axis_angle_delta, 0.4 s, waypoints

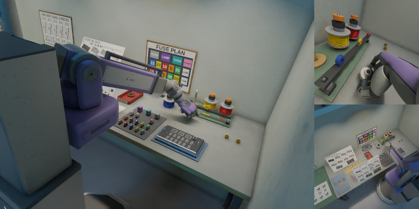R 615 -250 21, 34 1 -94, 3 -100 0, 14, tips 17 24 104, 17 72 105, 7 33 80, -8 30 72, -17 30 63. Base. Camera -396 -541 656, 77 40 -49, 50 -86 10

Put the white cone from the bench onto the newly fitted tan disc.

position: 4.1 0.8 8.6; rotation: -0.01 -0.01 1.00 9.6; gripper: 0.0; thumb: 0.1 0.7 -0.2; index: 0.1 -0.7 -0.2; middle: 0.0 -0.1 -0.6; ring: 0.0 -0.2 -0.6; little: 0.0 0.0 -0.5
base: 0.0 0.0 0.0
